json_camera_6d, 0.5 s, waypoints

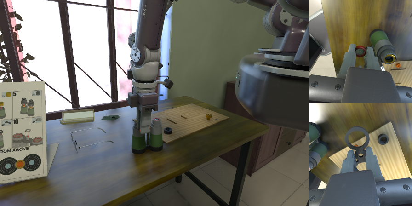R -67 -28 757, -2 94 33, -28 -32 91, 22. L -36 75 554, -6 92 38, -41 -37 84, 21. Base. Camera 382, 3 -94 -33
{"right": {"position": [-0.067, -0.028, 0.757], "rotation": [-0.961, 0.074, -0.266, -0.276, -0.320, 0.906], "gripper": 0.022}, "left": {"position": [-0.036, 0.075, 0.554], "rotation": [-0.912, 0.109, -0.396, -0.407, -0.369, 0.835], "gripper": 0.021}, "base": [0.000, 0.000, 0.000]}

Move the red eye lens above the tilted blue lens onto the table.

{"right": {"position": [-0.067, -0.028, 0.757], "rotation": [-0.961, 0.076, -0.266, -0.276, -0.320, 0.906], "gripper": 0.000}, "left": {"position": [-0.031, 0.163, 0.559], "rotation": [-0.931, 0.102, -0.352, -0.365, -0.315, 0.876], "gripper": 0.000}, "base": [0.000, 0.000, 0.000]}
